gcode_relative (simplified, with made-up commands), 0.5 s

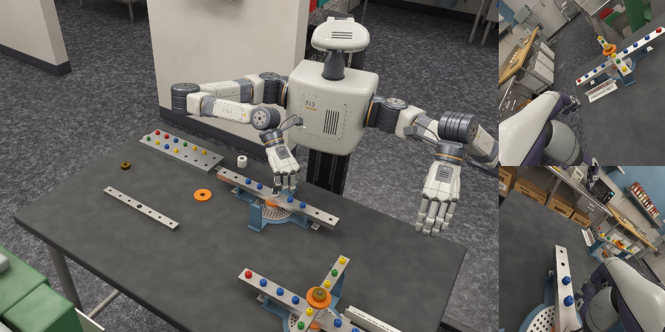R 488 15 103, 11 13 -99, 62 76 17, 0, tips 21 44 81, 17 48 124, 6 44 74, -10 40 66, -22 38 60. L 557 383 213, 0 0 -100, -100 0 0, 96, tips 15 12 123, 21 -106 124, 4 -106 125, -13 -107 122, -28 -104 102. Base. Camera 1465 308 971, -73 -32 -61, -41 91 2

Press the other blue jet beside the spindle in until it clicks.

T1 G91 G1 X0.6 Y-0.7 Z-24.0
